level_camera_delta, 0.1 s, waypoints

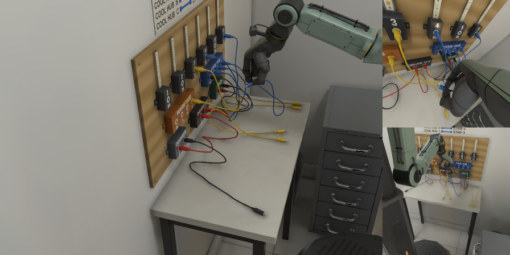R 163 563 1128, -11 96 -27, -33 22 92, 0, tips 23 44 128, 25 68 130, 8 55 75, -14 52 67. Base. Camera 780, -3 53 85, 100 6 0

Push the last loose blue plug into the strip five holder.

R480449589518559508500t503518490i503482488m500499500r500499500 B501500500
